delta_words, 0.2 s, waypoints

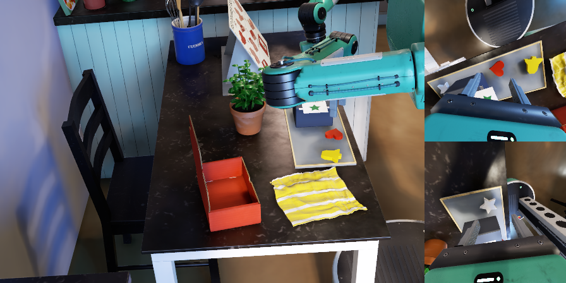R 298 934 1744, 15 97 -21, 99 -15 1, 74. L 312 936 1531, -1 100 0, -51 0 -86, 66. Base. Camera 1043, -4 56 83, 100 8 0

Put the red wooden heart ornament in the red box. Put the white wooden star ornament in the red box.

R left 9 down 42 near 4 tipaway 8 tipleft 5 close 3 L left 4 down 45 near 4 ccw 6 close 2 B500500500
